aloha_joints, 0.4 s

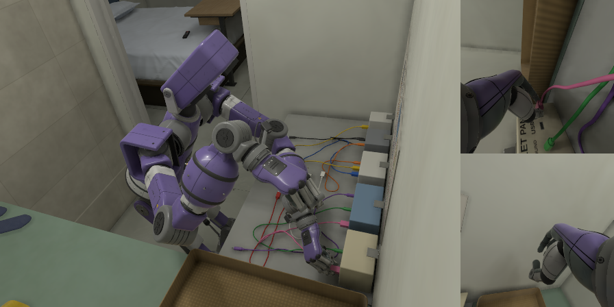R joints 114 51 -35 96 38 -97 45, 606 -368 448, 46 -6 -89, 78 -45 43, 10, tips 17 29 107, 18 65 108, 7 43 74, -10 41 66. L joints 101 -9 -92 54 39 -26 -16, 640 -242 55, 74 -5 -67, 1 100 -7, 6, tips 12 -31 124, 16 -60 125, 7 -45 63, -11 -43 56. Torso joints 399. Base. Camera 724 -865 1015, -39 68 -62, 91 38 -15
[1.761, -0.157, -1.611, 0.942, 0.681, -0.446, -0.281, 0.06, 0.012, -0.031, 0.124, 0.016, -0.060, 0.125, 0.007, -0.045, 0.063, -0.011, -0.043, 0.056, 1.990, 0.896, -0.609, 1.670, 0.662, -1.687, 0.786, 0.11, 0.017, 0.029, 0.107, 0.018, 0.065, 0.108, 0.007, 0.043, 0.074, -0.010, 0.041, 0.066, 0.399, 0.000, 0.000, 0.000]

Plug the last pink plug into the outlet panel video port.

[1.763, -0.161, -1.615, 0.934, 0.690, -0.441, -0.288, 0.11, 0.013, -0.029, 0.124, 0.015, -0.063, 0.125, 0.007, -0.045, 0.063, -0.011, -0.043, 0.056, 1.990, 0.896, -0.609, 1.669, 0.662, -1.686, 0.786, 0.11, 0.017, 0.028, 0.106, 0.017, 0.065, 0.108, 0.007, 0.043, 0.075, -0.010, 0.041, 0.065, 0.399, 0.000, 0.000, 0.000]
